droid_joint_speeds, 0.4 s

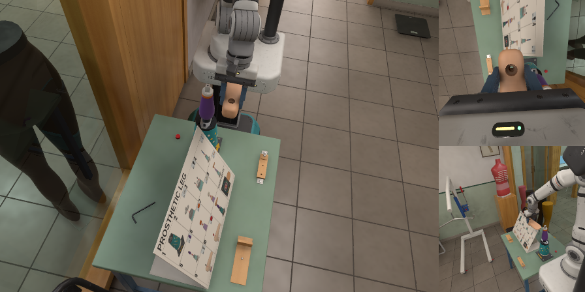R joints -11 -1 128 -5 39 15, 461 67 392, 26 -1 -96, -1 -100 1, 44. Torso joints 526. Base. Camera 1109 108 1105, -56 -5 -82, -19 98 6

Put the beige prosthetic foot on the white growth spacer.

[0.07, -0.44, 0.30, 0.04, 0.14, -0.11, 0.69, 0.000, 0.000, 0.000, 0.000]
